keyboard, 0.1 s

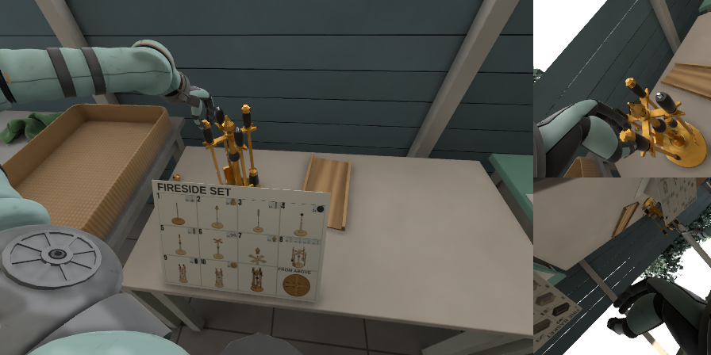R 598 383 50, 73 1 68, -68 5 73, 16, tips 13 25 105, 20 54 105, 6 53 105. L -169 366 529, -1 100 -2, -37 -2 -93, 16, tips 13 -25 104, 20 -53 106, 6 -54 105. Base. Head 32 44. Camera 701, -3 74 68, 100 4 0

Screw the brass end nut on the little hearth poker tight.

R> x1 L> w1 e10 x15
